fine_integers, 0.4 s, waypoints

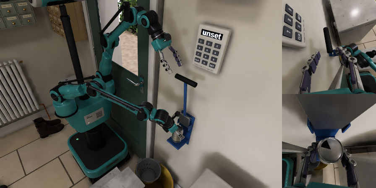R 752 271 841, 15 55 -82, 97 -25 0, 63. L 678 238 1299, 57 17 -80, 0 -98 -20, 65. Camera 1152 -400 1711, -60 53 -60, 66 75 0
75180,27078,84086,-21328,-16440,-6690,6292,67812,23814,129943,-28102,944,-8788,6456

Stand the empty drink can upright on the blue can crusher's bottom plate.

75185,27733,83835,-21327,-16415,-6735,5969,67851,23777,129991,-28089,941,-8850,6453
